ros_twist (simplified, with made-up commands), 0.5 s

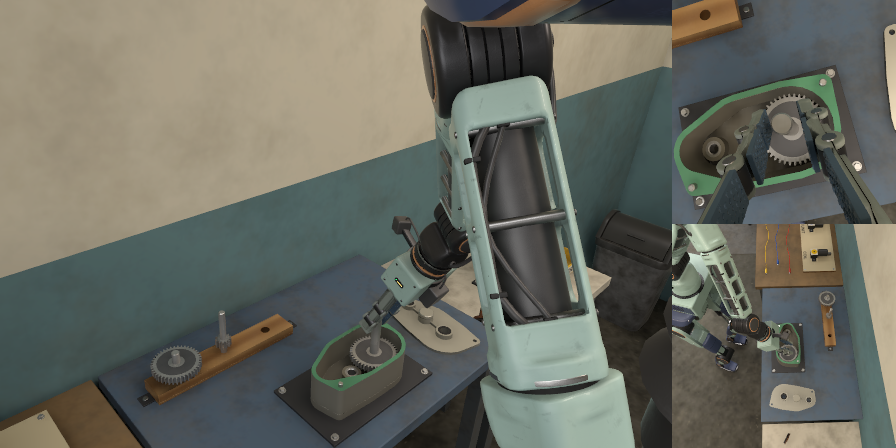R 529 -145 127, 47 13 -87, 28 -96 0, 28. Camera -118 293 717, 78 -42 -47, -45 -89 4

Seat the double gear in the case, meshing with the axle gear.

twist: {linear: {x: 0.009, y: 0.035, z: 0.131}, angular: {x: 0.00, y: 0.00, z: 0.02}}
gripper: {position: 0.045}
